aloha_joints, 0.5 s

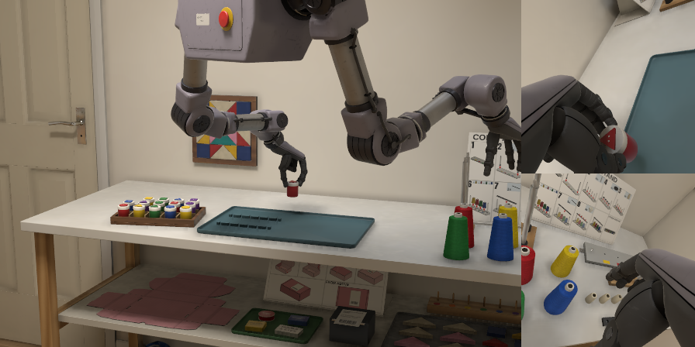R joints 18 0 95 0 -76 0, 576 -268 262, 0 0 -100, 100 0 0, 96, tips 15 -12 123, 26 105 124, 5 106 125, -16 106 122, -40 102 103. L joints 3 24 83 33 -51 -15, 492 422 122, 0 0 -100, -99 16 0, 31, tips 14 -22 125, 22 -68 126, 5 -67 125, -12 -41 58, -27 -38 53. Torso joints 738. Base. Camera -960 -1298 610, 60 78 -20, 79 -61 0
[0.060, 0.422, 1.452, 0.578, -0.894, -0.267, 0.32, 0.014, -0.022, 0.125, 0.022, -0.068, 0.126, 0.005, -0.067, 0.125, -0.012, -0.041, 0.058, -0.027, -0.038, 0.053, 0.316, -0.008, 1.662, -0.007, -1.333, -0.001, 1.00, 0.015, -0.012, 0.123, 0.026, 0.105, 0.124, 0.005, 0.106, 0.125, -0.016, 0.106, 0.122, -0.040, 0.102, 0.103, 0.738, 0.000, 0.000, 0.000]

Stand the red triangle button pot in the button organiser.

[-0.186, 0.578, 1.563, 0.406, -0.753, 0.283, 0.16, 0.016, -0.036, 0.122, 0.021, -0.058, 0.123, 0.005, -0.064, 0.124, -0.011, -0.041, 0.057, -0.027, -0.040, 0.051, 0.316, -0.009, 1.662, -0.009, -1.332, -0.001, 1.00, 0.015, -0.012, 0.123, 0.026, 0.105, 0.124, 0.005, 0.106, 0.125, -0.016, 0.106, 0.122, -0.040, 0.102, 0.103, 0.738, 0.000, 0.000, 0.000]
